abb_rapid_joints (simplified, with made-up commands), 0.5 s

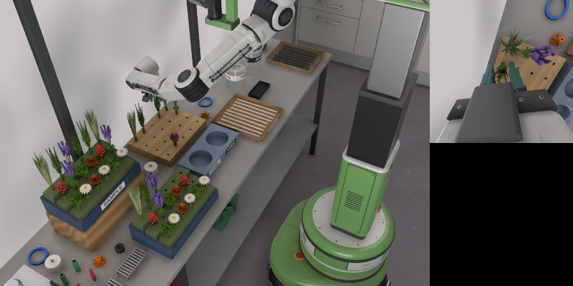R joints -67 63 103 75 -81 -59 51, 825 111 906, 17 -29 -94, -86 -50 0, 32. Torso joints 592. Base. Camera -285 1319 2192, 40 -59 -70, -85 -52 -5
MoveAbsJ [-67.0,62.7,102.6,75.4,-81.3,-58.8,51.1], v10, fine, tool0;
g_MoveTo 32.3;
Set_torso [592.0];
Set_base [0.0,0.0,0.0];

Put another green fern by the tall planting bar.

MoveAbsJ [-67.9,64.7,101.4,78.6,-81.8,-61.0,49.1], v30, fine, tool0;
g_MoveTo 27.7;
Set_base [-0.1,0.1,0.0];
